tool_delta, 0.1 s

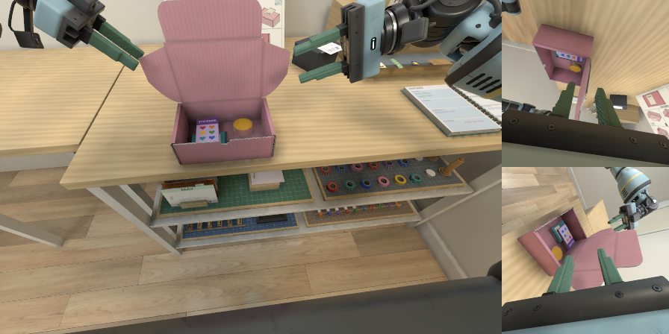R 96 172 362, -93 35 -3, -35 -92 14, 39. L -234 179 406, 68 73 5, -10 2 100, 34. Base. Camera 1160, 0 80 60, 100 0 0

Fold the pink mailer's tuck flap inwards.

R489511489492505532500 L500500500500500500500 B500500500
